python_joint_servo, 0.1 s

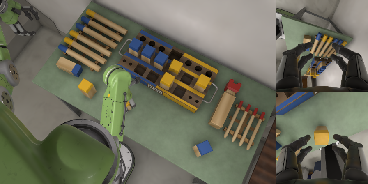R joints -24 -46 67 77 138 122 -82, 336 -81 148, 0 0 -100, -43 -90 0, 60, tips 18 -38 147, 18 38 146, -18 38 146, -18 -38 147. L joints 48 -13 56 68 145 145 -79, 414 424 229, 24 -28 -93, 93 33 14, 52, tips 19 34 146, 18 -34 146, -18 -34 147, -18 34 146. Torso joints 845. Base. Camera 110 -306 1199, 26 17 -95, 50 -87 -2
right.servo_j([-0.425, -0.807, 1.178, 1.344, 2.412, 2.122, -1.435])
right.gripper.move(0.060)
right.move_thumb(0.018, -0.038, 0.147)
right.move_index(0.018, 0.038, 0.146)
right.move_middle(-0.018, 0.038, 0.146)
right.move_ring(-0.018, -0.038, 0.147)
left.servo_j([0.829, -0.225, 0.977, 1.179, 2.539, 2.534, -1.374])
left.gripper.move(0.052)
left.move_thumb(0.019, 0.034, 0.146)
left.move_index(0.018, -0.034, 0.146)
left.move_middle(-0.018, -0.034, 0.147)
left.move_ring(-0.018, 0.034, 0.146)
torso.move(0.845)
base.move(0.000, 0.000, 0.000)

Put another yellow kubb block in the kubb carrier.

right.servo_j([-0.429, -0.775, 1.118, 1.329, 2.450, 2.057, -1.394])
right.gripper.move(0.061)
right.move_index(0.018, 0.039, 0.147)
right.move_middle(-0.018, 0.039, 0.147)
left.move_index(0.018, -0.035, 0.147)
left.move_middle(-0.018, -0.035, 0.147)
